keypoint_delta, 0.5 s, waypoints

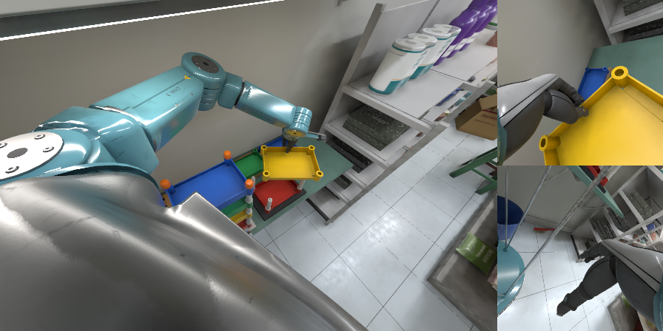R 245 861 -123, 6 100 1, 27 -2 96, 96, tips 15 -12 123, 21 106 124, 4 106 125. L 162 515 469, 0 99 -11, -5 -11 -99, 0, tips 15 -43 123, 21 -54 124, 4 -54 124. Base. Head 38 53. Camera 1604, 0 80 60, 100 0 0

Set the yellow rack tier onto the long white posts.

R500500500t500500500i500500500 L447552497524498501506499498t506456468i499530481m502517489 B500500500
